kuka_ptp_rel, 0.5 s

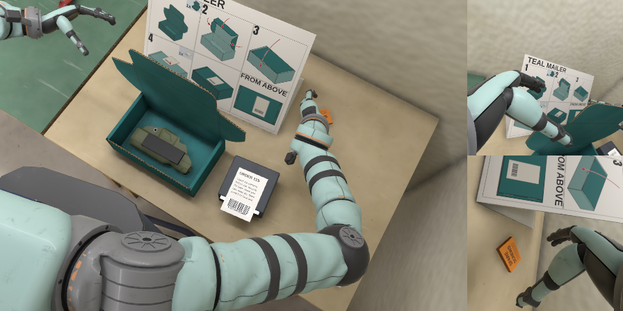R joints 30 62 -60 80 13 -25 35, 518 -420 98, 37 -44 -82, 81 59 5, 81, tips 13 -15 100, 18 94 101, 3 95 103. L joints 23 45 -32 99 109 -38 40, 463 101 278, -17 -93 -32, -99 15 8, 81, tips 13 10 103, 18 -89 104, 3 -89 105. Torso joints 407. Camera 41 -347 1050, 31 10 -95, 32 -95 1

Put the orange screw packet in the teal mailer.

R: PTP_REL {A1 1.02, A2 -8.46, A3 1.83, A4 -14.71, A5 -7.81, A6 8.44, A7 -2.34}
L: PTP_REL {A1 -0.07, A2 0.07, A3 0.00, A4 0.17, A5 -0.10, A6 0.07, A7 0.07}
